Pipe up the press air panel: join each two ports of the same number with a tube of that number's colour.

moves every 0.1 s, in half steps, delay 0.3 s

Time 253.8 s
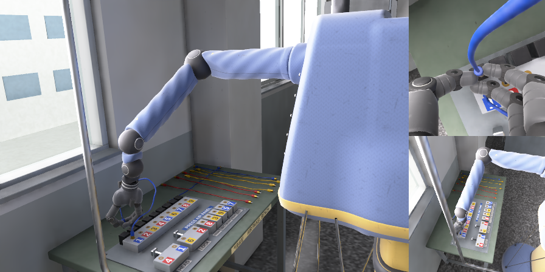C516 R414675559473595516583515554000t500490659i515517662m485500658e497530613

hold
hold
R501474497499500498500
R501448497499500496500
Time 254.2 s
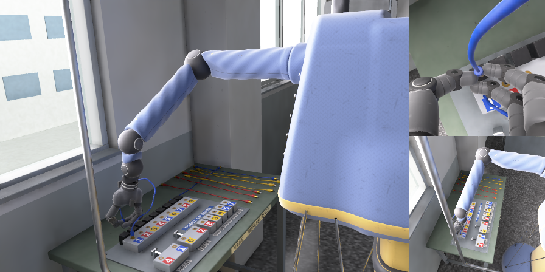C516 R414675559473595516583515554000t500490659i515517662m485500658e497530613

R499416498499500496500t500513491i500486492m500494496e506446505
R503394495496500495500t500512492i500487493m500495497e511434509
R501378496496500493500t500513491i500486492m500494496e516426510
R501376496495500491500t500515489i500484491m500493495e516424505
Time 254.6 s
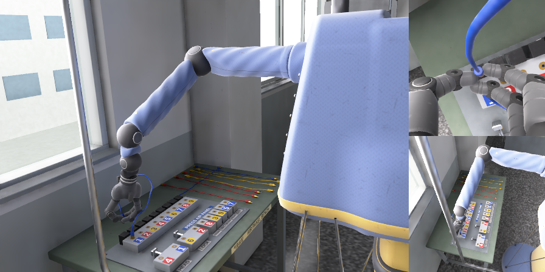C516 R414665559475596515583514554000t500490659i515517662m485500658e498522614

R505372494495502491500t500517488i500482490m500491494
R515372487495500491500t500519486i500480489m500489493
R536382474497500490500t500521484i500478487m500488491
R558392463498500492500t500522482i500476486m500487490
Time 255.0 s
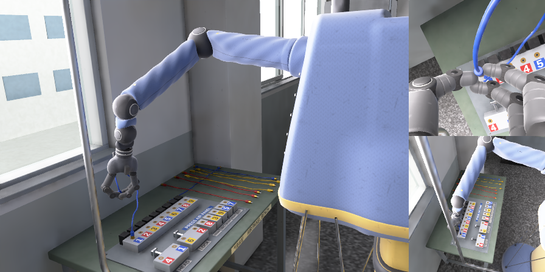C516 R415638559480597512584511553000t500491659i515517662m485499658e503504617

R581418450498500494500e528444510
R599444442e523456507
R610466435499500496500e516472505
R613482433e509484503
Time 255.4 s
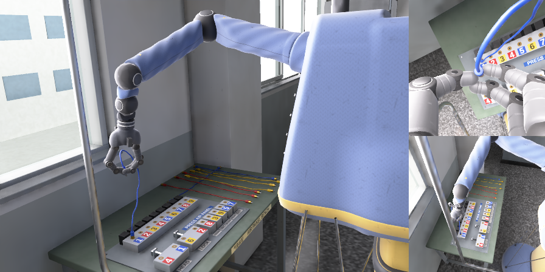C516 R427616552484598509585509553000t500491659i515518662m485499658e509489619

R615494431e501492496
R611504434502500499500e493496490
R604532438503500501500e477516480
R590564445504500505500e461532468
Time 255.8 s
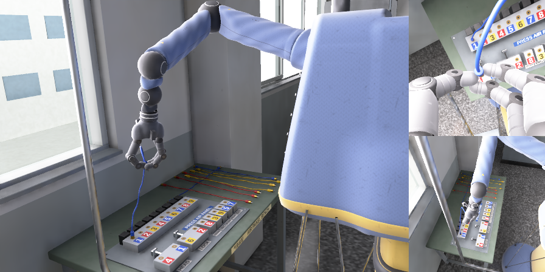C516 R452611539484598509585509553000t500491659i515518662m485499658e512484619

R563594461507500508500t500521484i500477487m500488491e446560462
R537610478507500510500t500518487i500480489m500491494e444578461
R523620487508500512500t500519486i500479488m500490493
R514618491508500512500t500521483i500477486m500488491
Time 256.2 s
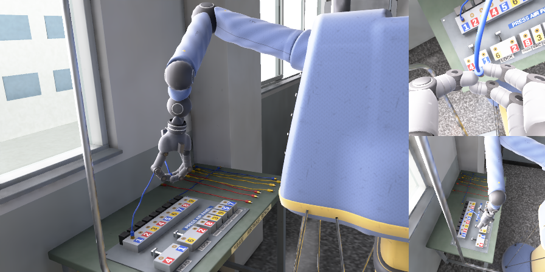C516 R470624528479597512584512553000t500491659i515518662m485499658e503490611

R510616493508500512500t500522483i500476486
R507612496510500514500e454600445
R500602500513500515500e458586440
R491586505515500514500
